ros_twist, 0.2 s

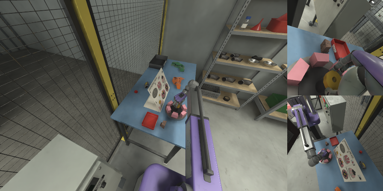R 672 118 125, 0 0 -100, -76 65 0, 35, tips 15 23 122, 24 73 123, 6 74 123, -8 31 75, -17 31 67. Base. Camera 31 202 837, 64 26 -72, 38 -92 0

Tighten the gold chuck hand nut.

twist: {linear: {x: -0.004, y: 0.001, z: -0.001}, angular: {x: 0.00, y: 0.01, z: -0.87}}
gripper: {position: 0.020}
thumb: {thumb_x: 0.002, thumb_y: 0.011, thumb_z: -0.003}
index: {index_x: 0.000, index_y: -0.015, index_z: -0.001}
middle: {middle_x: 0.001, middle_y: -0.011, middle_z: -0.002}
ring: {ring_x: 0.001, ring_y: -0.003, ring_z: -0.014}
little: {little_x: -0.002, little_y: -0.002, little_z: -0.014}
cmd_vel: {linear: {x: 0.000, y: 0.000}, angular: {z: 0.00}}
